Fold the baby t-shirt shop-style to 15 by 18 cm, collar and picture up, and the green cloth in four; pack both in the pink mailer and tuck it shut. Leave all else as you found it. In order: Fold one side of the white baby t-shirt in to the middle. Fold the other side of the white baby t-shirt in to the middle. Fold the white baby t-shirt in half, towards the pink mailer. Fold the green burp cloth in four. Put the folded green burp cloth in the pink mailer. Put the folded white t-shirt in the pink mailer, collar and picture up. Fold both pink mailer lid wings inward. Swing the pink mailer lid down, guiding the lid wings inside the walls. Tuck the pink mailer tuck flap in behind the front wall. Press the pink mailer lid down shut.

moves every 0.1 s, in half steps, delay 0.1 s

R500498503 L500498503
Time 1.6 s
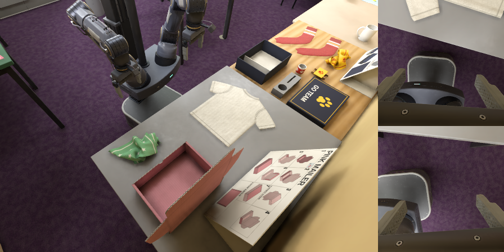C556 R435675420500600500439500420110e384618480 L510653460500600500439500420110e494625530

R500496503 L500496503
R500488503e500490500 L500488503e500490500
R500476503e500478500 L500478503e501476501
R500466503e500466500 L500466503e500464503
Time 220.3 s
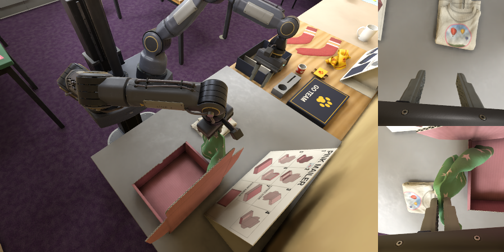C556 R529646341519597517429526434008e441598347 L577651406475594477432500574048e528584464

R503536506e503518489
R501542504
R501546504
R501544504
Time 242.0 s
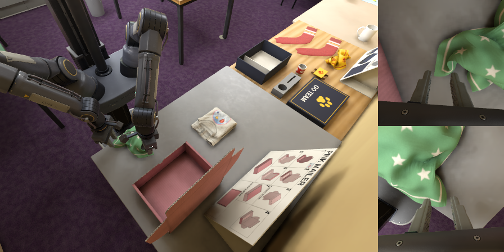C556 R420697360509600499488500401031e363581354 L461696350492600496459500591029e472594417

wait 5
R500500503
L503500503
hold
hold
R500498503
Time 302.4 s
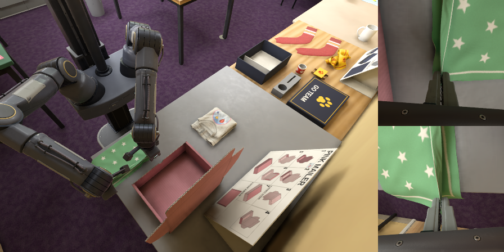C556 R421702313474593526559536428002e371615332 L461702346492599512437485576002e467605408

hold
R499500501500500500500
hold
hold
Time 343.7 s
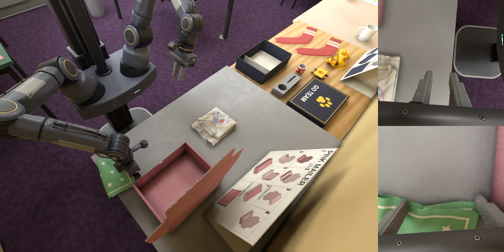C556 R443705329498600501567503425106e374613333 L491656419472593475432500574026e473564493

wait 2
R496508501500498500500
R493508502500496500500
R492508503501494499500
R487508504501492499500
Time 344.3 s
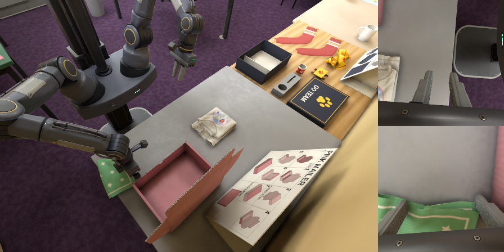C556 R443705329498600501568503426106e374613333 L491656419472593475432500574026e473564493

R485508507500492500500
R482508507500492500500
R480508509500490500500
R480506509500492500500
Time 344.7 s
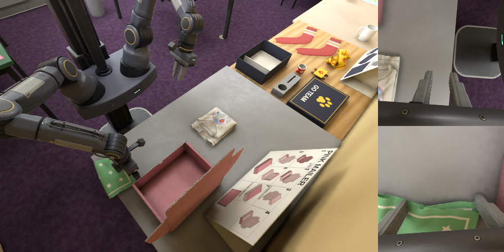C556 R441705330498600502571502430106e372613333 L491656419472593475432500574026e473564494

R480506509500492500500
R480508509500492500500
R480506509500492500500
R482506507500492500500
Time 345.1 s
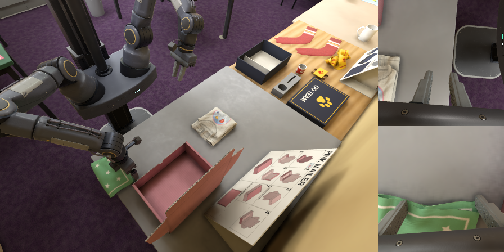C556 R438705331498600501576502435106e369612333 L491656419472593475433500574026e473564494

R483506506500492500500
R485506504500492500500
R487506504500492500500
R490504504500492500497
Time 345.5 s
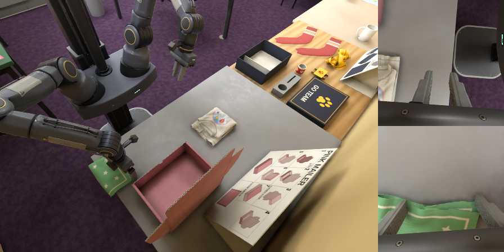C556 R435705332498600501579503439106e367611334 L491656419472593475432500574026e473564494

R494494503
R496480501500498500495e492494503
R499460501e487484507
R499446501500500500497e489474511
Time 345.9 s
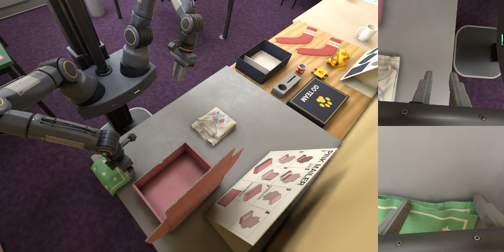C556 R434703332498600501581503441101e366610334 L491656419472593475433500574026e473565494

R500450503e492474511
R499464501
R499480501
hold
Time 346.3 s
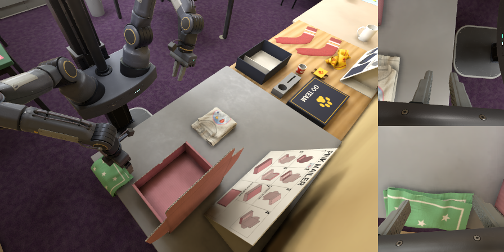C556 R434694332498600501581503442098e364605336 L491656419472593475433500574026e473564494

hold
R499500501500500500503
R499498501500502500500
R496496499504510496500
R493494496507520493491
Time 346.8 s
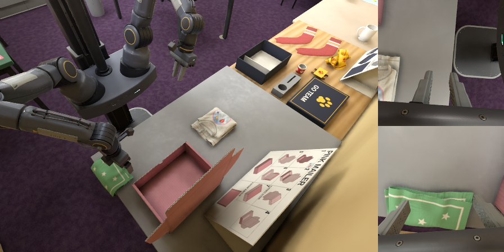C556 R434694332498600502581503441101e364604337 L491656419472593475432500574026e473564494

R486490492508526491500
R481486488510526490487
R476482485510526490500
R473482482511526491490
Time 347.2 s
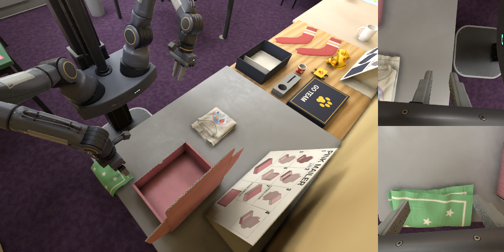C556 R432692330504600507570502429094e358604338 L491656419472593475433500574026e473564494

R469482481511526491500
R469484478511526491496e456502510
R470486479508526491500e456504510
R471492481511526491500
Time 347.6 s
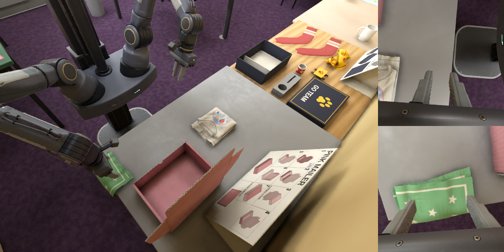C556 R426688326512598514556504417080e349603340 L491656419472593475433500574026e473564494

R471496483517526491500
R470500482524526493500
R470500479525526494500
R469502478525526494496
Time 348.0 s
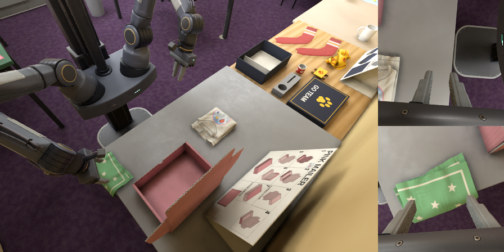C556 R420688322521595522540512409080e342605341 L491656419472593475432500574026e473564494

R467502479525526494500
R464502479528526494495
R466502478525524494500
R466506478525526494500
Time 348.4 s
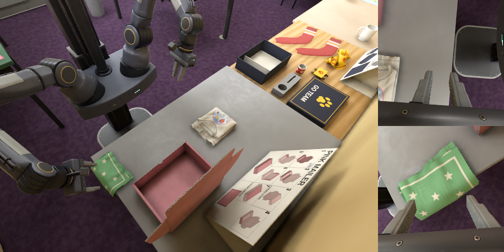C556 R414688317530589535524528407080e336611341 L491656419472593475432500574026e473564494

R467506479525526494500
R470506482528526494497
R474504483527526493500
R477506486527526493500
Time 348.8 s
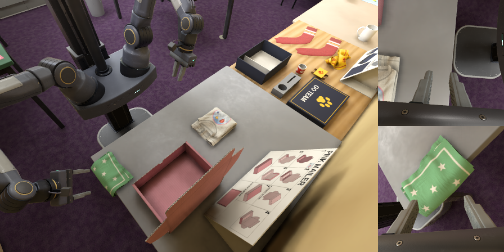C556 R407689312541580544509545411072e332617340 L491656419472593475432500574026e473564494

R483506492525526494500
R487508496527524495500
R490510499528520497500
R493512502528514497497
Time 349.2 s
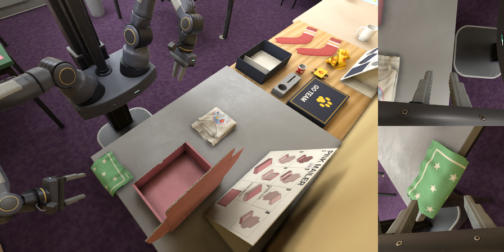C556 R403691310553569550495561421072e329624340 L491656419472593475432500574026e473564494

R494516503528510497500e504552487
R494522503528510497496e507552487
R494526503530510498500e508556489
R496526501530510498500e514550488
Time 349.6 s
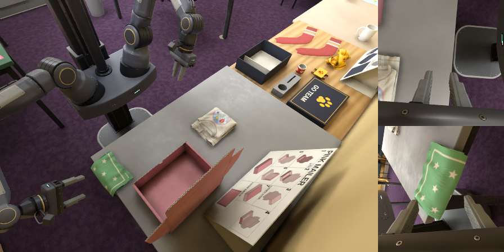C556 R402695310559556558490576436069e329633338 L491656419472593475432500574026e473565494

R497528503528510497500
R497528503528510497500
R496528504530510498500
R497526503530510498500
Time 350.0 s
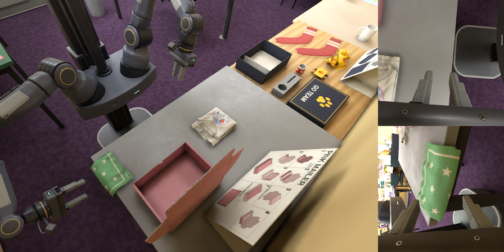C556 R401701310565542564488588454068e332643336 L491656419472593475432500574026e473565494

R497522503528510497497
R499518501528510497500
R500512503528510497500
R500508503528508497500
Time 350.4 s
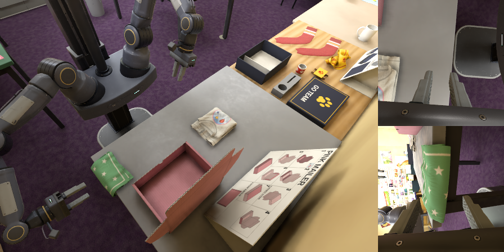C556 R400706310570527566487596474068e334653336 L491656419472593475432500574026e473565494

R500502503518506498500
hold
hold
hold
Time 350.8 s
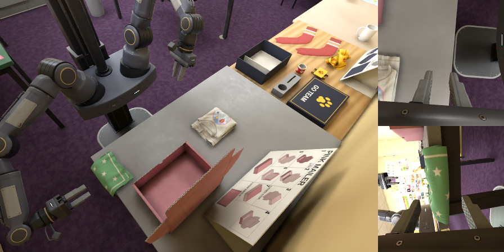C556 R400707310573517566487598489065e336659336 L491656419472593475432500574026e473565494

hold
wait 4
R507500507503500497500
R513502513506500494500
R522504521507500493500
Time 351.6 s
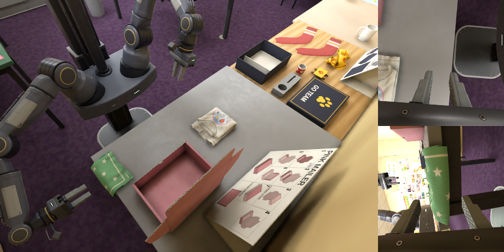C556 R401707310573516566488599490065e336659336 L491656419472593475432500574026e473565494

R526504525506500491500
R527504527506500491500
R526502525507500493500
R524500524506500494500
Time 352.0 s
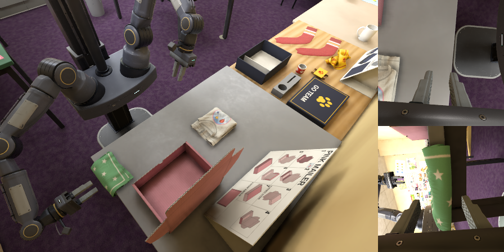C556 R406708315574509567494600494065e336662337 L491656419472593475432500574026e473565494

R523500525506500494500
R520498522504500496500
R522498521504500496500
R520496520503500494500
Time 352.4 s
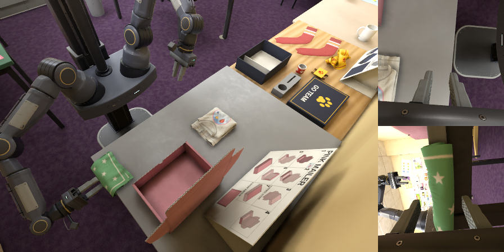C556 R411709319574504567497600498065e336664337 L491656419472593475432500574026e473565494

R517498517504500493500
R512496514506500494500e502518507
R507496510504500496497
R503496506503500497500
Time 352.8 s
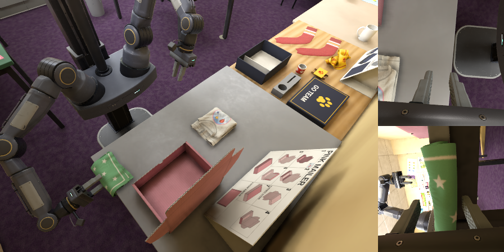C556 R414708322574498567502600502065e336666338 L491656419472593475433500574026e473565494

R500494503501500499495
R501490501
R499490501500500500497
R497492500
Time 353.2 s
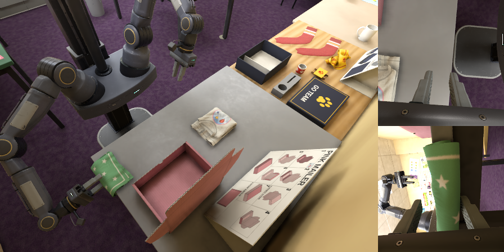C556 R415707322574496567503600503057e336667339 L491656419472593475433500574026e473564493

R496492499500500500497
R494492497
R494494497499500501496
R494494497
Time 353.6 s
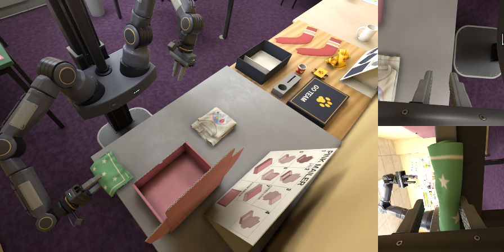C556 R414706322574496567503600503050e335666338 L491656419472593475432500574026e473564493

R494494497500500500496
R494494497
R496494499499500499495
R499490501497500500500
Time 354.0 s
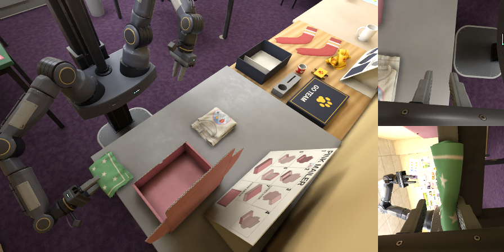C556 R413705321574497567502600503041e335665338 L491656419472593475432500574026e473564493

R500490503497500503495
R503490503497500503500
R503490503496500504497
R503490506496500504500
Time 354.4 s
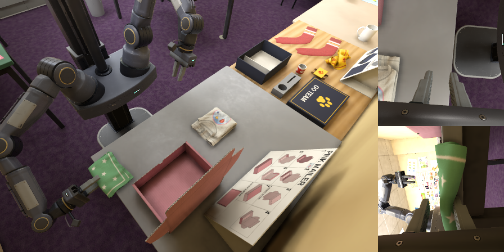C556 R413704321574499567501600501036e334663338 L491656419472593475432500574026e473564493

R503492506496500504497
R503496506497500503500
R501496504497500503500
hold
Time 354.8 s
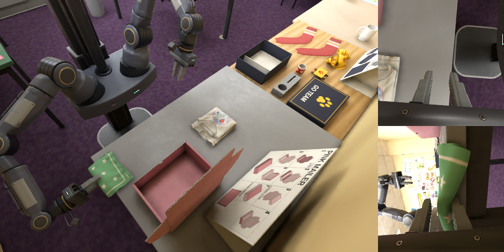C556 R413702321574503567498600498030e333660338 L491656419472593475432500574026e473564493

hold
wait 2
R503498503499500501500
R504498504
R506496506
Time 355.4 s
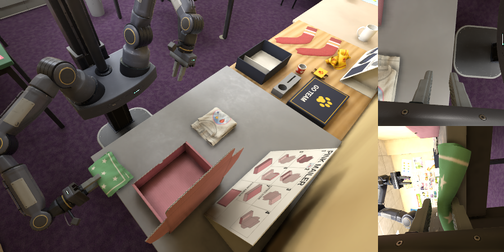C556 R414702322574504567497600497030e333660338 L491656419472593475432500574026e473564493

R504496507499500501500
R504498507
R503498506499500501496
hold
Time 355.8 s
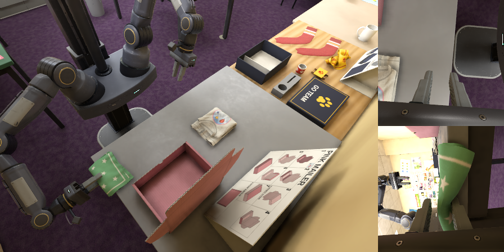C556 R415702323574505567496600497030e332659338 L491656419472593475432500574026e473564493

R500498503499500501492
R500500503
R500502503500500500495
R500502503500500500500
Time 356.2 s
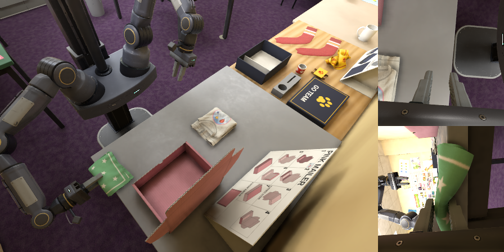C556 R415702323574506567496600496017e332658338 L491656419472593475432500574026e473564493

R500502503500500500495
R499502501
R499504501499500501494
hold
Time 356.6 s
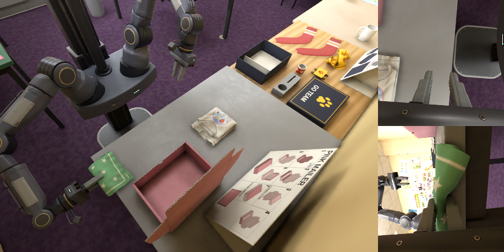C556 R415703323574506567496600496013e332659338 L491656419472593475432500574026e473564493

R501502501
R501502501
R500502503500500500494
R499500501
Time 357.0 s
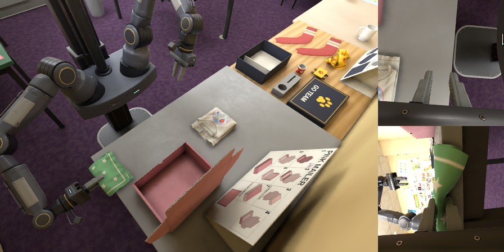C556 R415704323574507567495600496012e333659338 L491656419472593475432500574026e473564493

R499500501499500501494
R500500503499500501494
R500498503500500500495
hold
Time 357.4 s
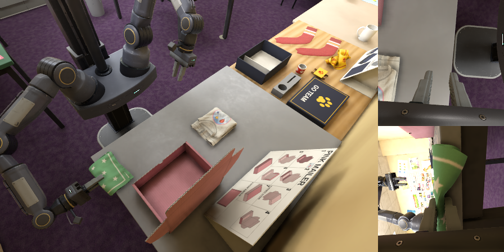C556 R415704323574507567494600495011e333659338 L491656419472593475432500574026e473564493

R500498503499500501500
R500494503492500509500
R500490503483500517500
R503482503479500522500
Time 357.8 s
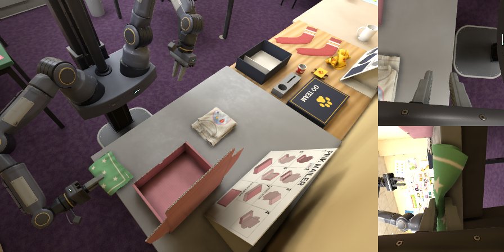C556 R415704323573512567491599492011e332658338 L491656419472593475432500574026e473564493

R504478504479500522500
R503476506479500522500
R503476506481500523500
R504476507482500521500
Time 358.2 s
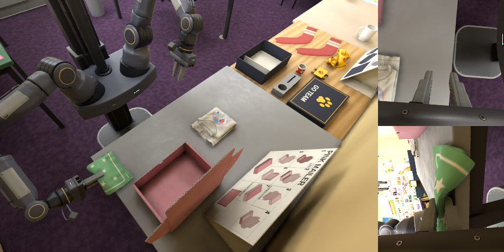C556 R416700323570533564476594478011e330644337 L491656419472593475433500574026e473564493

R506476508482500521500
R507474510480500520500e502438507
R510474510482500519500
R510474510482500519500
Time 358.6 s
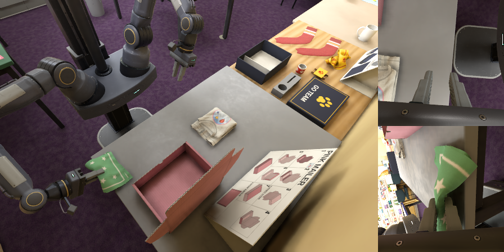C556 R417695325564551558463586466011e330630338 L491656419472593475433500574026e473564493

R510476510483500520500
R506480508482500521500
R504486507482500519500
R501492504487500513500
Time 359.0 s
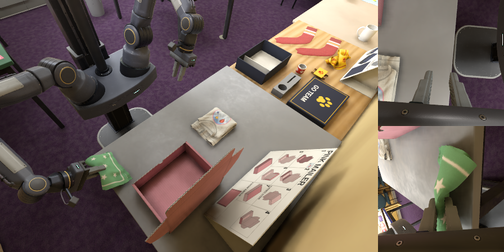C556 R419691326556566551451575456012e332617340 L491656419472593475432500574026e473564493

hold
hold
hold
hold
R501494504503500497500
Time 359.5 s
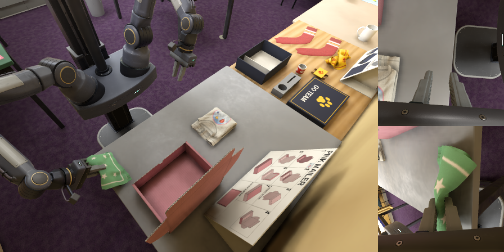C556 R419691326553570548448572453012e334612341 L491656419472593475433500574026e473564493

R504490507504500496500
R509484508504500496500
R511478511503500494500
R513476513503500494500
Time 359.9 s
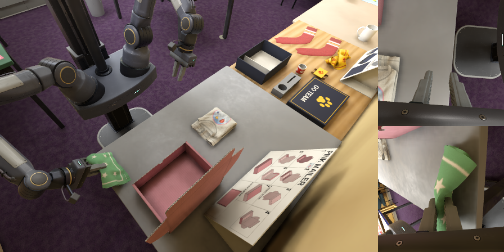C556 R420688327555567550450574455011e334613341 L491656419472593475432500574026e473564493

R510478513504500496500
R509480511506500494500
R509480511507500493500
R507480510507500493500
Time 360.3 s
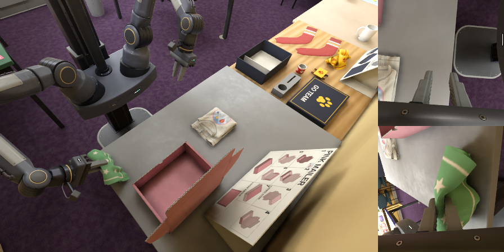C556 R422684329558563552453578458011e333612342 L491656419472593475432500574026e473564493

R507482510506500494500
R507484507506500491500
R506484508506500491500
R503488506507500493500
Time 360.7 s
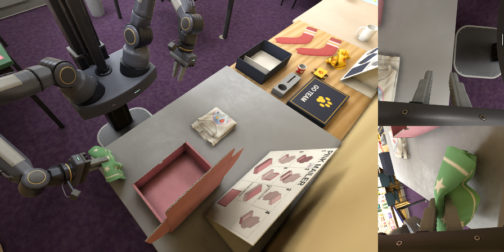C556 R424681331561557555458582461011e332613342 L491656419472593475432500574026e473564493

R503490506506500494500
R503496503504500496500
hold
hold
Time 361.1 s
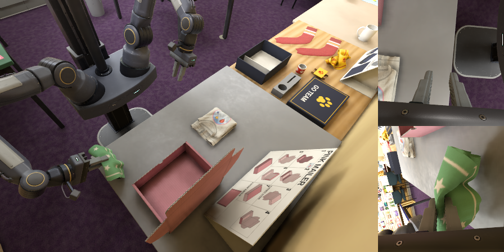C556 R424680331563553557461585465011e331615341 L491656419472593475432500574026e473564493

hold
hold
hold
hold
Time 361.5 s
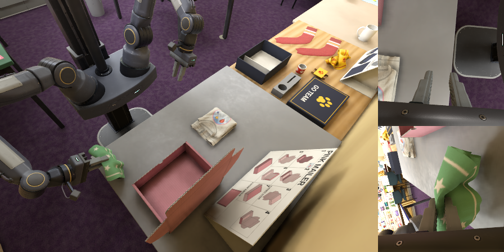C556 R424680331563553557461585465011e331616341 L491656419472593475432500574026e473564493

hold
hold
hold
hold
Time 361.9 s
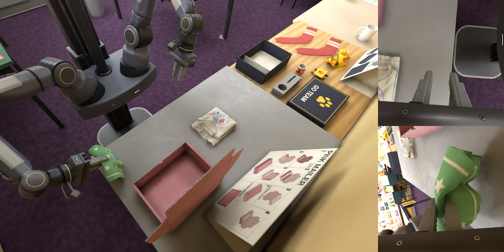C556 R424680331563553557461585465011e331616341 L491656419472593475432500574026e473564493

R501494504
R506488506
R514480505501500499500
R518476507
R523470508
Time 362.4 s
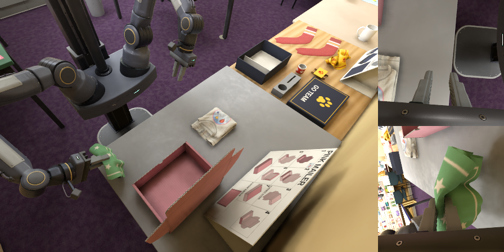C556 R426677332563552557461585465011e332615341 L491656419472593475432500574026e473564493

R526466508500500497500e510494498
R530464509e511496497
R530466509501500499500
R530466509501500499500
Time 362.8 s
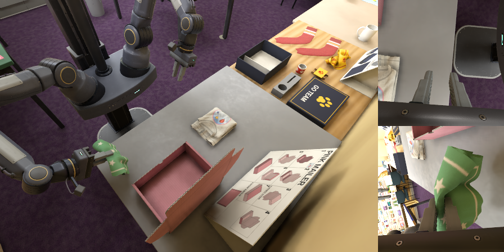C556 R432671333564551558462586466011e334613341 L491656419472593475432500574026e473565494

R528468511
R528472511501500499500
R530474512501500499500
R533476512
